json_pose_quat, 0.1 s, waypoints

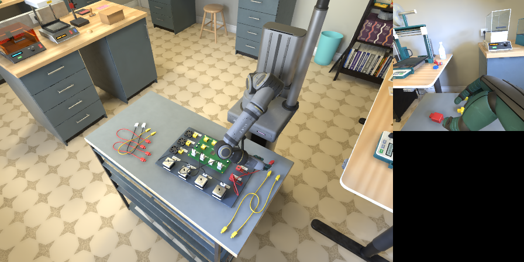R 388 231 908, -75 19 -64, 24 97 0, 17, tips 13 19 105, 13 60 106, 6 36 62. Base. Camera 1011 396 1758, -51 -45 -73, -61 79 -5
{"arm": {"position": [0.388, 0.231, 0.908], "rotation": [0.423, -0.110, -0.898, -0.053], "gripper": 0.017, "thumb": [0.013, 0.019, 0.105], "index": [0.013, 0.060, 0.106], "middle": [0.006, 0.036, 0.062]}, "base": [0.000, 0.000, 0.000]}

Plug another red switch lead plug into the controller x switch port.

{"arm": {"position": [0.362, 0.241, 0.890], "rotation": [0.422, -0.110, -0.898, -0.053], "gripper": 0.016, "middle": [0.005, 0.036, 0.062]}, "base": [0.000, 0.001, 0.000]}
